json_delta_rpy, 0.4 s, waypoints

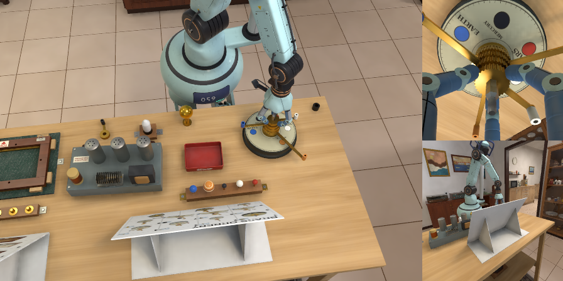R 285 153 108, 0 1 -100, -8 100 1, 35, tips 0 -26 146, 22 13 146, -23 13 146. Base. Camera 918 -238 1128, -51 14 -85, 26 96 0

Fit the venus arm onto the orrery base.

{"arm": {"position": {"x": -0.1, "y": -0.1, "z": -1.3}, "rotation": {"roll": 0.1, "pitch": -0.1, "yaw": 0.0}, "grip": 0.26, "thumb": {"thumb_x": 0.0, "thumb_y": -2.1, "thumb_z": 0.0}, "index": {"index_x": 2.1, "index_y": 1.1, "index_z": 0.0}, "middle": {"middle_x": -2.2, "middle_y": 1.1, "middle_z": 0.1}}}
